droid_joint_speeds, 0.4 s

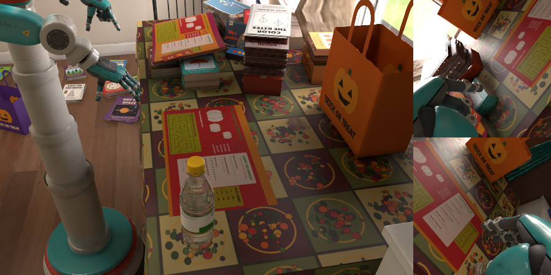R joints -30 54 7 100 49 -34 7, 249 -329 1021, 0 0 -100, 100 0 0, 63, tips 10 -8 81, 14 69 82, 3 70 83, -8 70 80, -19 69 68. L joints 6 10 -65 117 -23 -91 58, 210 -33 1047, -1 0 -100, -100 7 1, 44, tips 10 8 81, 14 -69 82, 4 -23 48, -6 -23 42, -13 -21 42. Torso joints 608. Camera 326 -1000 1432, 12 77 -63, 99 -16 -1

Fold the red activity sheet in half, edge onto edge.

[0.00, 0.00, 0.00, 0.00, 0.00, 0.00, 0.00, 0.00, 0.000, 0.000, 0.000, 0.000, 0.000, 0.000, 0.000, 0.000, 0.000, 0.000, 0.000, 0.000, 0.000, 0.000, 0.000, 0.77, -0.12, -0.32, -0.77, 0.95, 0.57, -0.25, 0.31, 0.000, 0.000, 0.000, 0.000, 0.000, 0.000, 0.000, 0.000, 0.000, 0.000, 0.000, 0.000, 0.000, -0.002, -0.003, 0.001]
